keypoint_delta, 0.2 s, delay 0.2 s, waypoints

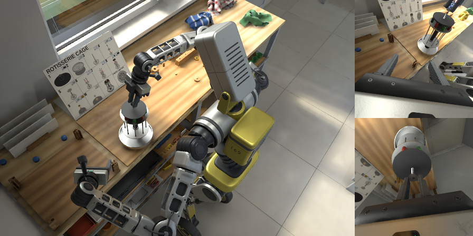R -126 984 778, -23 95 -20, 65 0 -76, 23. L -239 1024 507, -1 57 82, 100 0 0, 80. Base. Camera 1276, 5 81 58, 100 -7 0

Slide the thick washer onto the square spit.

R500509499515500484485500519 L499500500502500500502500501 B500500500
